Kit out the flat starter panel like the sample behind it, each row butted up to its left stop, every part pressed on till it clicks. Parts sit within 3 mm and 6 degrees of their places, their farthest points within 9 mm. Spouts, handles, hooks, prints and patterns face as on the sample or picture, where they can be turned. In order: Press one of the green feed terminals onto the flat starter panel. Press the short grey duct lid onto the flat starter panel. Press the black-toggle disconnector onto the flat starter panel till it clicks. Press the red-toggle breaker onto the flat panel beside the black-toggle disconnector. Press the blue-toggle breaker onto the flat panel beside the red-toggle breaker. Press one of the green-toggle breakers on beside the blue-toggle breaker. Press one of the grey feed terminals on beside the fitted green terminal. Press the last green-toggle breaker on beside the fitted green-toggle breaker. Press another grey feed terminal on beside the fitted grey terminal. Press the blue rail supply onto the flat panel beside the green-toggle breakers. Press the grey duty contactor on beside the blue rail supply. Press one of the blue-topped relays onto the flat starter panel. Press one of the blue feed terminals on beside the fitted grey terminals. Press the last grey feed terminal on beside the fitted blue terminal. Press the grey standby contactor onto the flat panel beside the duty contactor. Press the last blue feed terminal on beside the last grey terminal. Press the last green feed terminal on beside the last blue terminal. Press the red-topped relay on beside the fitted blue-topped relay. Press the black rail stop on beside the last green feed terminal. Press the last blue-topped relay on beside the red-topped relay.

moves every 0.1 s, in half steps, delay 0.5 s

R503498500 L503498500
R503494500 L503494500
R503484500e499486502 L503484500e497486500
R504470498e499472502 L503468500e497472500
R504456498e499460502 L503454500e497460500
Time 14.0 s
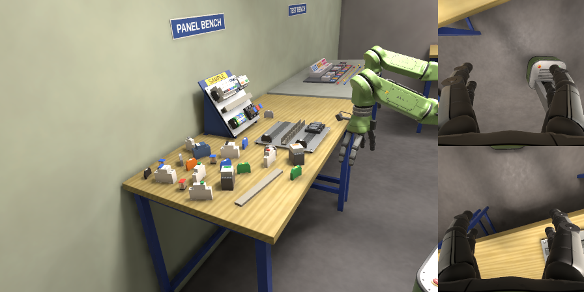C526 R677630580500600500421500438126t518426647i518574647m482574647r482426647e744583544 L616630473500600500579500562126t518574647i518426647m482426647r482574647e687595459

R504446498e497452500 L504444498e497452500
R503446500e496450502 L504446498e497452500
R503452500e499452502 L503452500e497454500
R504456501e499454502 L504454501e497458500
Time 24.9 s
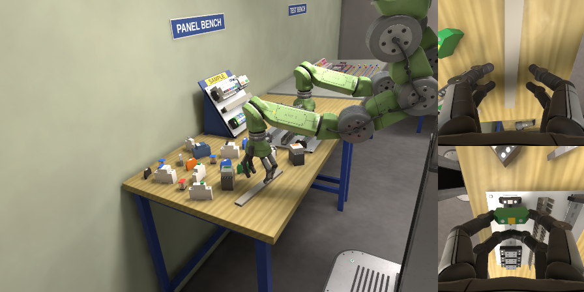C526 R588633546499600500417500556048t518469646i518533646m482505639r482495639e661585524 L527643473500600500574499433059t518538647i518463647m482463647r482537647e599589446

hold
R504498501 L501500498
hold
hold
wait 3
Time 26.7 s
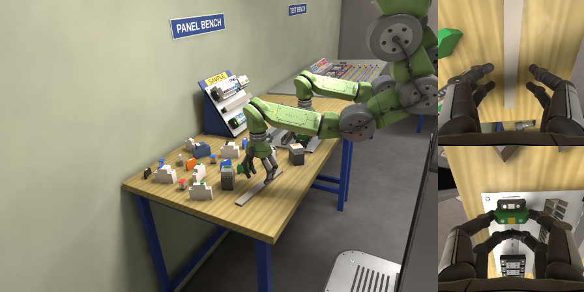C526 R589643546500600500418500557048t518469646i518533646m482505639r482495639e662589524 L527644473500600500574500433059t518538647i518463647m482463647r482537647e599588446

R503528500t500548475i500437459m500468475r500532475
hold
hold
R504526498501500496500
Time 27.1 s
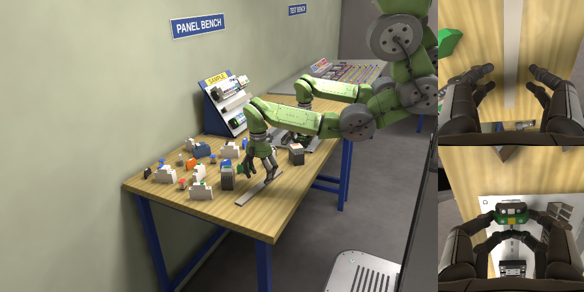C526 R588646545499600500418499557048t518469646i518533646m482505639r482495639e662591524 L527644473500600500574500433059t518538647i518463647m482463647r482537647e599588446

R504526498
hold
R505526496
hold
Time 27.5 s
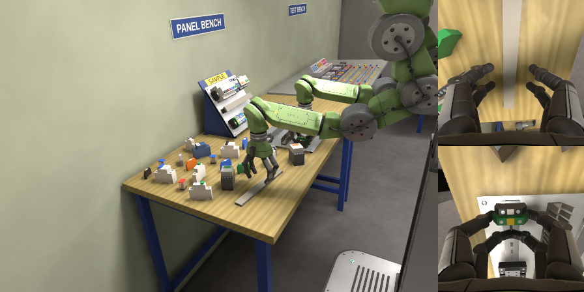C526 R588646546498600500418499557048t518468645i518532645m482505639r482495639e662591524 L528644473500600500574500433059t518538647i518463647m482463647r482537647e599588446

hold
R505512496t500527492i500463487m500482489r500518489 L499528502500502500500t500494500i500506500m500506500r500494500
R505500496t500501500i500499501m500499500r500501500 L499554502t500489500i500511500m500511500r500489500
R504498498t500499500i500499500m500501500r500499500 L500552500t500488500i500512500m500512500r500488500
Rt500498500i500499500 L501528498t500488500i500513500m500513500r500487500
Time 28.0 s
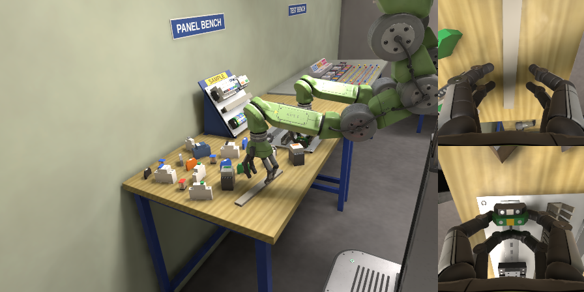C526 R588647546498600499418499557048t518467645i518531645m482505639r482495639e662591524 L528644473500600500574500433059t518538647i518463647m482463647r482537647e599588446

Rt500498500i500499500m500501500r500499500 L504510498t500487500i500513500m500513500r500487500
Rt500498500i500501500m500501500r500499500 Lt500488500i500513500m500513500r500487500
R504494498t500491501i500508500m500516504r500484504 Lt500489495i500518493m500518493r500483493
R503488500i500510501m500526506r500474506 Lt500473484i500541475m500541475r500461476
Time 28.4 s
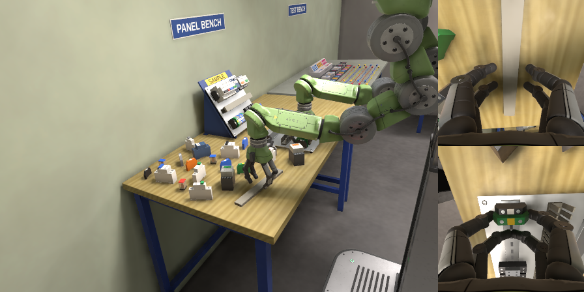C526 R588646545499600500418499557051t518466645i518534646m482506640r482494640e662591524 L527651473500600500574500432044t518530647i518470647m482470647r482530647e599590446

R500470500t501495501m500526505r500474505 Lt500460472i500555454m500555455r500447456
R502452501t501501501i500502501m500518503r500482503 L500496500t500459472i500554455m500554455r500446455
R502438504t500503501i500497500m500510501r500490501 L502486501i500553457m500553457r500446456
R503430510500498500500t500503501i500496500 L502470501500502500500
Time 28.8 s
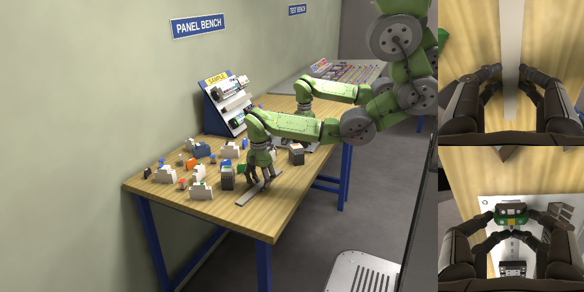C526 R588646545500600500418500557057t518463645i518536646m482508640r482492640e662591524 L527653473500600500574500432026t518520648i518478649m482478649r482521648e600592446

R501432518500494500500t500502500m500503500r500497500 L498440509500508500500t500460474i500554456m500553456r500447457
R501440531498490499500i500498500 L497414518500516500500
R500458546498486499500 L507406538500528500500
R500474560500484500500 L520420556498542499500
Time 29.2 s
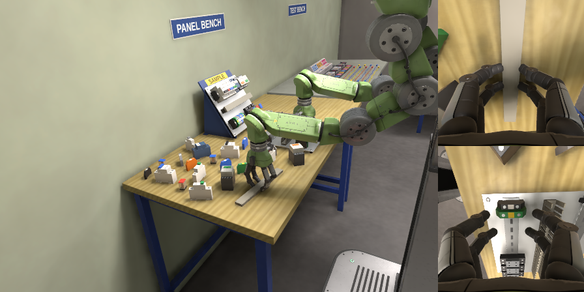C526 R588639546500600500418500557070t519457646i518544647m482536646r482464646e662589524 L527653473500600500574500432023t518519646i518480646m482480646r482520646e600592446

R503490572501480498500 L535450572498556499500
R507496583500476500500 L547478584500568500500
R522500587502474501500 L553496588501574498500
R536500585502474501500 L554500591501574498500
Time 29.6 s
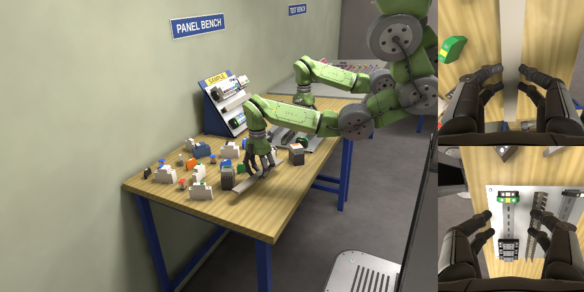C526 R588626550500600500415500553064t518460647i518541647m482539646r482461646e659583525 L527639475500600500568500427023t518519645i518480646m482480646r482520646e598588446

R551500579503474500500 L555498590501574498500
R556498575503474500500 L555498590500574500500
R562500570500472500500 L557500591500576500500
R565500570500472500500 L555500592501576498500
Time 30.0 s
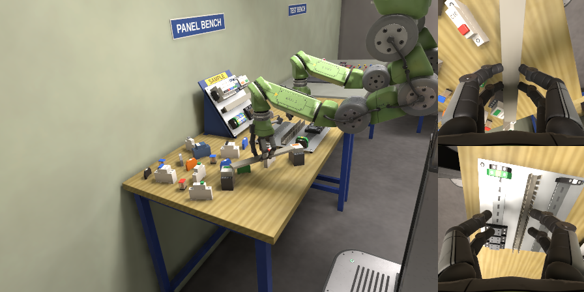C526 R589624566500600499408501539064t518460647i518540647m482540646r482460646e655579529 L534631491499600500532500405023t518519645i518480646m482480646r482520646e598583450

R569500565501472498500 L554500591501574498500
R571498562503474500500 L552498590501574498500
R574498559503474500500 L553498588501574498500
R577500554501474498500e508494506 L553498588503574500500e496514558
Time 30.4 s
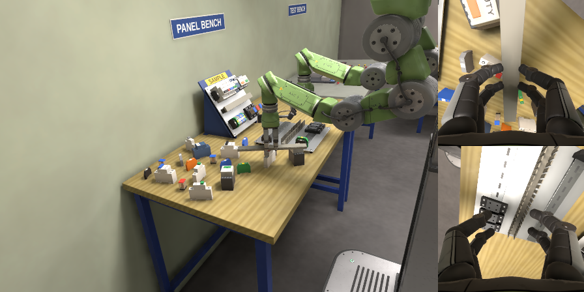C526 R599624582500600500402500521064t518460647i518540647m482540646r482460646e656577533 L545631509499600499480499402023t518519645i518480646m482480646r482520646e599584455

R578500552501472498500 L555498590503574500500
R577498551500474500500 L552498590503574500500
R573498546501476498500 L552498590501574498500
R567498541501478498500 L552500590501576498500
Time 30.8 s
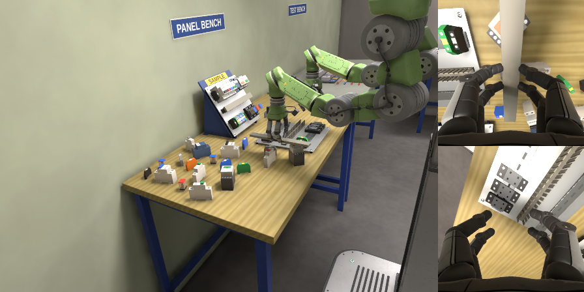C526 R613624596499600500400499502064t518460647i518540647m482540646r482460646e659576535 L556631529500600499432499426023t518519645i518480646m482480646r482520646e598584464

R555498534501480498500 L552498590503576500500
R544498528501484498500 L552500587503574500500
R531498519501488498500 L548506582502570501500
R523498510500492500500 L544514574502562501500
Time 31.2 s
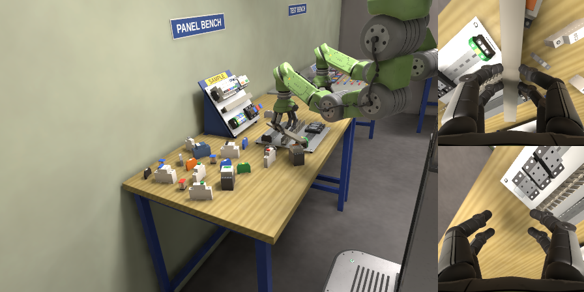C526 R629624607499600499401499483064t518460647i518540647m482540646r482460646e662575538 L567631547500600499404500471023t518519645i518480646m482480646r482520646e597585477

R512498504 L535524559503550500500
R504498501 L524528541503538500500
R502498497 L513524522503522500500
L506514509503510500500
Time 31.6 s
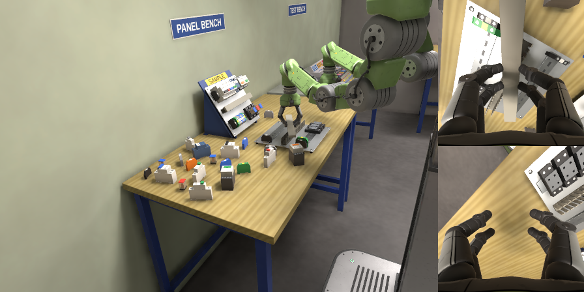C526 R640624614500600500405500470064t518460647i518540647m482540646r482460646e663573541 L578631566500600499403500524023t518519645i518480646m482480646r482520646e598581491

hold
L500500497
hold
hold
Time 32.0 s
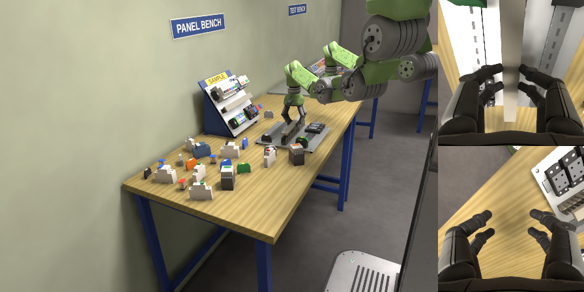C526 R642624616500600499405499468064t518460647i518540647m482540646r482460646e664573542 L585636578500600499416501555023t518519645i518480646m482480646r482520646e601578502

hold
hold
hold
R499498494 L498498493
Re496542505
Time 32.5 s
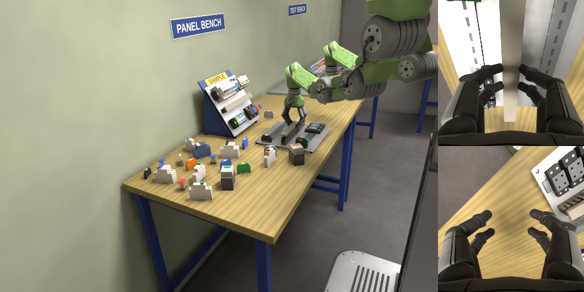C526 R642624615500600500405500468064t518460647i518540647m482540646r482460646e664573542 L586638579500600500418500557023t518519645i518480646m482480646r482520646e601577503

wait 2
R500498497 L500508497500502500500
L500518497
L500520497
L501516498
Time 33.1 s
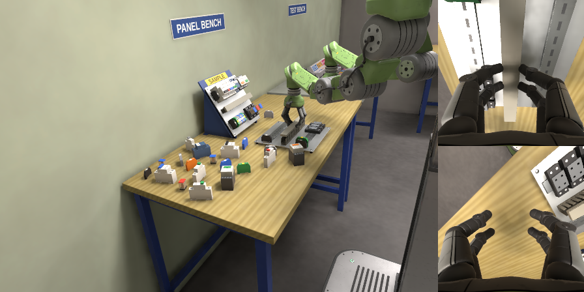C526 R642624615500600499405500468064t518460647i518540647m482540646r482460646e664573542 L585638579500600500417500557023t518519645i518480646m482480646r482520646e601578503

L502518497
L501520496
L499524494
L499526494
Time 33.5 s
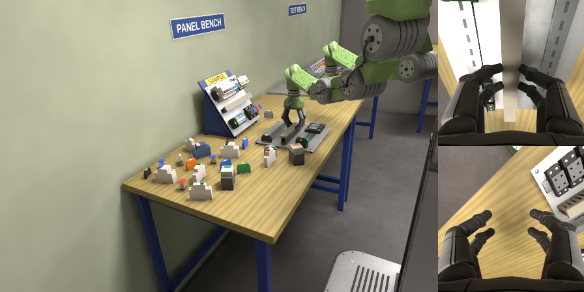C526 R642624615500600499405500468064t518460647i518540647m482540646r482460646e664573542 L585640579500600500418500557023t518519645i518480646m482480646r482520646e601578503

L500526493
L499524492
hold
hold
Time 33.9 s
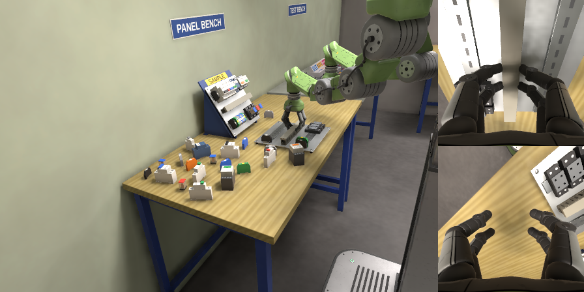C526 R642624615500600500405500468064t518460647i518540647m482540646r482460646e664573542 L585643579500600500418500557023t518519645i518480646m482480646r482520646e601579503

L499510492t500469482i500545471m500545471r500456471
L499500492t500488496i500518494m500518494r500482494
L499498492t500501500i500500501m500500501r500499500
Li500499500m500499500r500501500
